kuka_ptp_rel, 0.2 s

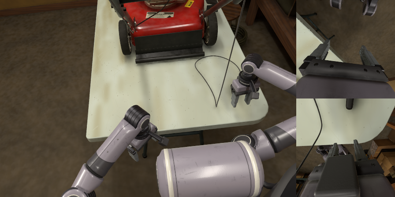R joints 59 130 -42 124 124 -101 42, 174 -470 839, -7 8 -99, -60 -80 -2, 50. L joints 109 0 -73 86 109 -107 92, 339 -43 881, 0 0 -100, 0 100 0, 94. Torso joints 115. Camera 30 177 1676, 45 -40 -80, -75 -66 -9

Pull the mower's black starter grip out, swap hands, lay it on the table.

R: PTP_REL {A1 -7.33, A2 -4.53, A3 1.41, A4 -10.78, A5 -2.24, A6 -0.08, A7 1.58}
L: PTP_REL {A1 0.14, A2 -0.06, A3 0.08, A4 -0.19, A5 0.09, A6 -0.12, A7 -0.04}
SET_torso({t1 -1.3})
